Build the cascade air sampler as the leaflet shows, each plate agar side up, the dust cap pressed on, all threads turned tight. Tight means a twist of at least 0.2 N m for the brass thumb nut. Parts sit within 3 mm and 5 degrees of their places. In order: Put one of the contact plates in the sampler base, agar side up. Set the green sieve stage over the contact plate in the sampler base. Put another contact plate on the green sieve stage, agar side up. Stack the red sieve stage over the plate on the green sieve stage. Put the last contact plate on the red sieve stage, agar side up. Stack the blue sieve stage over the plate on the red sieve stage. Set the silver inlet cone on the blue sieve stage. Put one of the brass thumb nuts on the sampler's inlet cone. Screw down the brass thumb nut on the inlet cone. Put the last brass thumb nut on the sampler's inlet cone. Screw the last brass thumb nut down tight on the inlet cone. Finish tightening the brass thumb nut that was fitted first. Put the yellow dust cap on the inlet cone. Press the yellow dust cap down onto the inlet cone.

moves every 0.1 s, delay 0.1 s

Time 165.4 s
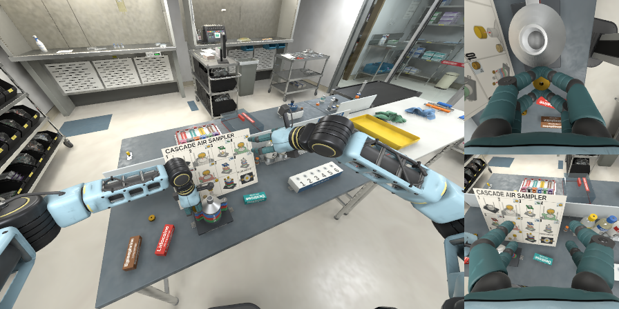C542 R526578355457557570585500552083t519450631i519549631m481549631r481451631e612570279 L463640327507600503518502402000t519503629i519496630m481497629r481503629e400572278

L500498498505578502500e500493502
L500498498505577502500
L500498498506577503500
L500498498506578503500e501492503
L500498498506578503500
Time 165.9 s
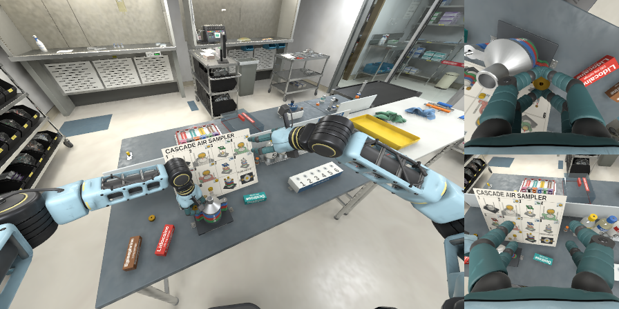C542 R526578355457557570585500552083t519450631i519549631m481549631r481451631e612570279 L463641327507600503420507440000t519503629i519496630m481497629r481503629e400570279

L500498498505578503500
L500498498505578503500e501491503
L500498498505578503500
L500498498506578502500
L500498498506577502500
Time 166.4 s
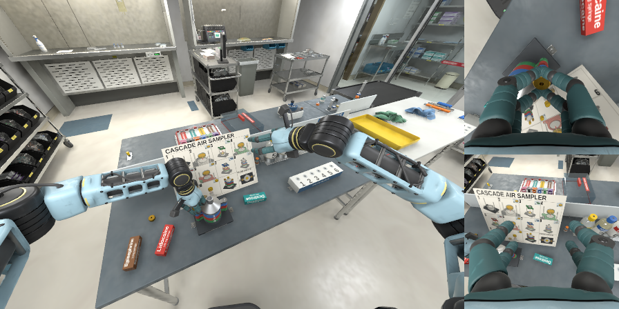C542 R526578355457557570585500552083t519450631i519549631m481549631r481451631e612570279 L463641327506600503411504545000t519503629i519496630m481497629r481504630e400566280

L499498498506577502500m500508496e501494502
L499498498506578502500r500490495
L499499499506578503500
L499499499505574502500
L499498499504553502500t499499499i500506497m500503498r500495497
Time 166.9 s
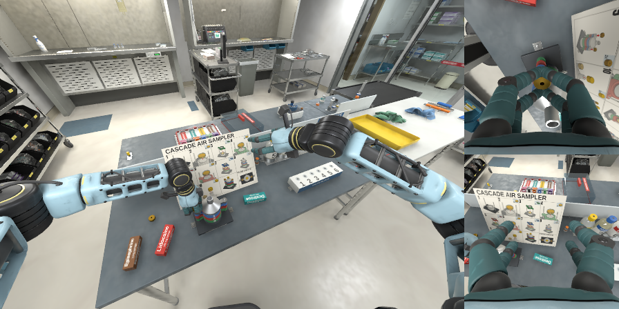C542 R526578355457557570585500552083t519450631i519549631m481549631r481451631e612570279 L463641327506600503500497600000t519503629i519496630m481498629r481505630e400565281

L500497499502526500500t499506501i500496500m500494501r500503500
L500495499500486499500t499511502i500490501m500488502r500509501e500496501
L500492499497455498500t499511502i500488501m500487502r500510501
L500491498496434498500t500510502i500489501m500488502r500510501
L500493498495425498500t500504501i500493501m500494501
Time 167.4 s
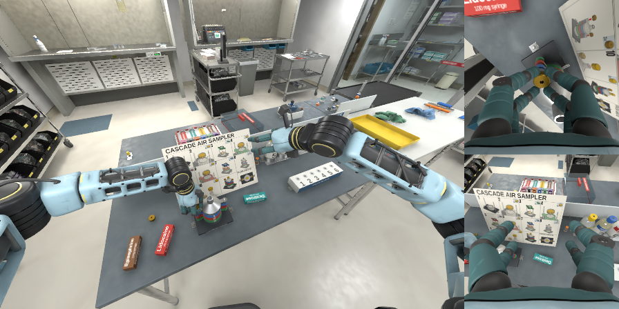C542 R526578355457557570585500552083t519450631i519549631m481549631r481451631e612570279 L464639327507600503505496600009t518513631i519488631m481488630r481512631e400563281

L499496499495423497500t500501500i500498500m500499500r500502500e499502499
L499499499495422497500t500499500i500501500m500501500r500499500
L499499499495422497500
L500500499494422497500
L500499499494422497500
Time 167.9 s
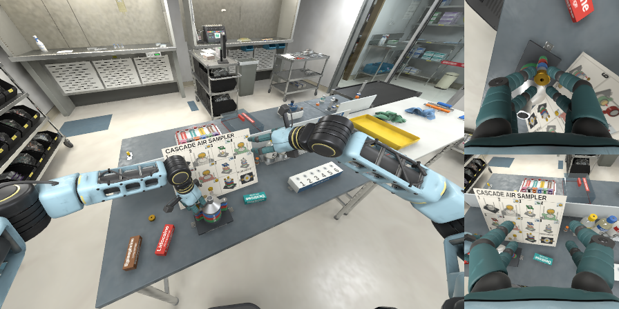C542 R526578355457557570585500552083t519450631i519549631m481549631r481451631e612570279 L463638327507600504414504550014t518515631i519485631m481485631r481515631e400564280

L500500499495423497500e500504499
L499499499495423498500
L499500499495423497500
L499499499495422497500
L499500498495422497500e501507499
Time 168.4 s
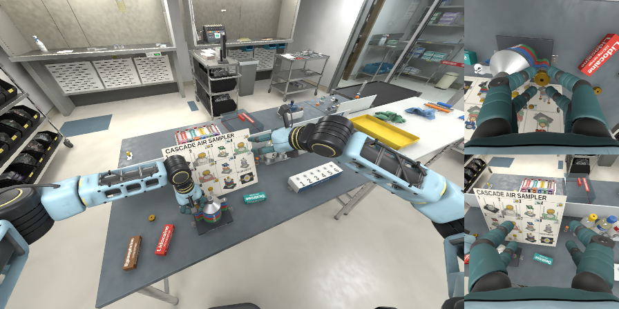C542 R526578355457557570585500552083t519450631i519549631m481549631r481451631e612570279 L463638327507600503416507446014t518515631i519485631m481485631r481514631e400567280

L500499499495422497500
L500500498495422497500
L500499499495422497500e501506499
L499500498495422497500
L499500499495423497500
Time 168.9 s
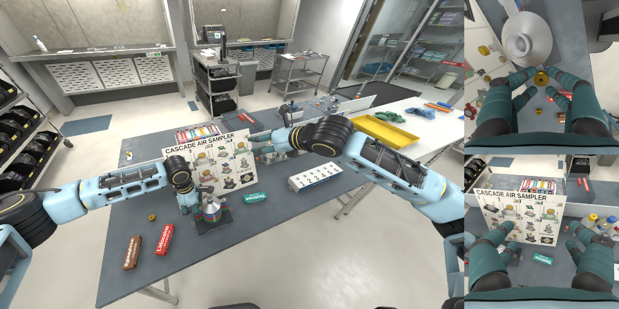C542 R526578355457557570585500552083t519450631i519549631m481549631r481451631e612570279 L463638327507600503512502401014t518515631i519485631m481485631r481514631e400570279

L500500499495423497500
L500502499495423497500e502507499
L500504499495422498500
L500506499495422498500
L500507499495426498500t500494500i500505500m500505500r500495500
